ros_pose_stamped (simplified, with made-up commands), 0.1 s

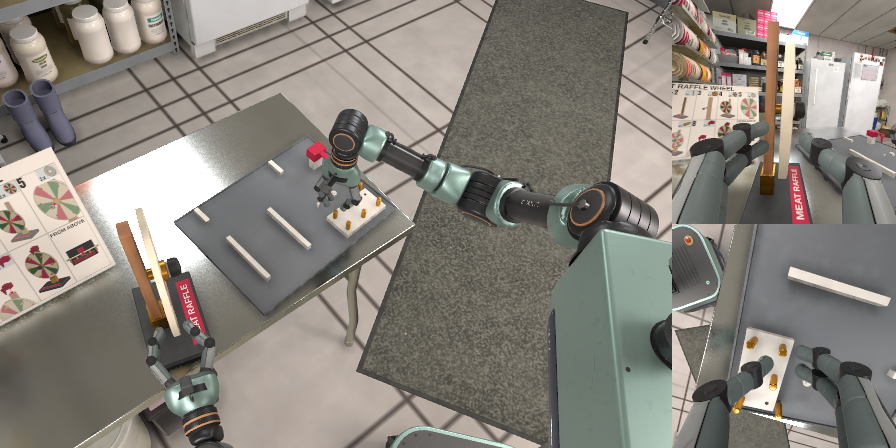R 521 -471 84, 3 3 -100, 96 -27 2, 22, tips 0 -20 145, 12 19 147, -12 19 147. L 733 -22 196, 57 -81 10, -82 -58 -1, 32, tips 0 25 145, 12 -24 147, -12 -24 147. Base. Camera 438 333 1127, 6 -58 -81, -98 -20 8
right_pose: {position: {x: 0.5211, y: -0.4715, z: 0.0841}, orientation: {x: -0.795, y: -0.606, z: -0.019, w: 0.004}}
right_gripper: {position: 0.0224}
right_thumb: {thumb_x: 0.0000, thumb_y: -0.0202, thumb_z: 0.1455}
right_index: {index_x: 0.0115, index_y: 0.0194, index_z: 0.1468}
right_middle: {middle_x: -0.0115, middle_y: 0.0194, middle_z: 0.1469}
left_pose: {position: {x: 0.7329, y: -0.0215, z: 0.1962}, orientation: {x: 0.594, y: -0.310, z: 0.660, w: 0.339}}
left_gripper: {position: 0.0318}
left_thumb: {thumb_x: 0.0000, thumb_y: 0.0250, thumb_z: 0.1453}
left_index: {index_x: 0.0115, index_y: -0.0239, index_z: 0.1466}
left_middle: {middle_x: -0.0115, middle_y: -0.0239, middle_z: 0.1466}
base: {forward: 0.0000, left: 0.0000, turn_left: 0.000}

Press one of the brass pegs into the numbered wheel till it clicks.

right_pose: {position: {x: 0.5169, y: -0.4776, z: 0.0616}, orientation: {x: -0.793, y: -0.610, z: -0.001, w: 0.002}}
right_gripper: {position: 0.0230}
right_thumb: {thumb_x: 0.0000, thumb_y: -0.0204, thumb_z: 0.1455}
right_index: {index_x: 0.0115, index_y: 0.0197, index_z: 0.1471}
right_middle: {middle_x: -0.0115, middle_y: 0.0197, middle_z: 0.1472}
left_pose: {position: {x: 0.7330, y: -0.0216, z: 0.1961}, orientation: {x: 0.594, y: -0.310, z: 0.660, w: 0.339}}
left_thumb: {thumb_x: 0.0000, thumb_y: 0.0250, thumb_z: 0.1451}
left_index: {index_x: 0.0115, index_y: -0.0239, index_z: 0.1467}
left_middle: {middle_x: -0.0115, middle_y: -0.0239, middle_z: 0.1467}
